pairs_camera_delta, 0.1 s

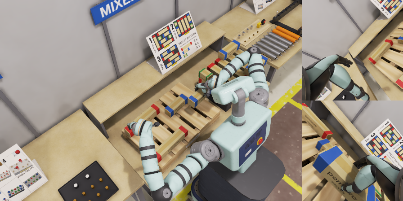R 331 -47 1752, 9 60 79, -68 -54 49, 50, tips 13 10 105, 18 72 106, 4 73 106. L -72 169 1364, 9 60 79, 67 55 -50, 81, tips 13 10 103, 18 -89 104, 3 -90 105. Base. Camera 1674, -9 -60 -80

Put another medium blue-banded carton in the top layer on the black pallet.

R: position x=+27 y=-43 z=+7 rotation rx=+0.4 ry=+0.7 rz=+0.3 grip=-15 thumb thumb_x=+4 thumb_y=+43 thumb_z=-15 index index_x=-1 index_y=-29 index_z=-6 middle middle_x=+0 middle_y=-17 middle_z=-4 | L: position x=+0 y=+0 z=+0 rotation rx=-0.1 ry=-0.1 rz=+0.0
